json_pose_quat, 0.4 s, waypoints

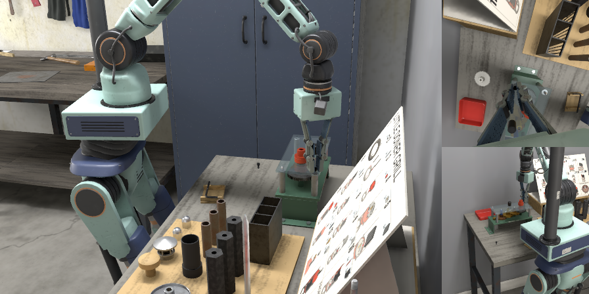R 536 -162 158, 0 0 -100, -95 -31 0, 8. Base. Camera 490 -1288 672, -15 91 -38, 99 14 -5
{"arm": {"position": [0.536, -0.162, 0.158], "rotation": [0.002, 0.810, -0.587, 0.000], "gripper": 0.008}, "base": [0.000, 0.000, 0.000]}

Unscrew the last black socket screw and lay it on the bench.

{"arm": {"position": [0.535, -0.161, 0.158], "rotation": [0.001, 0.982, -0.188, -0.001], "gripper": 0.000}}
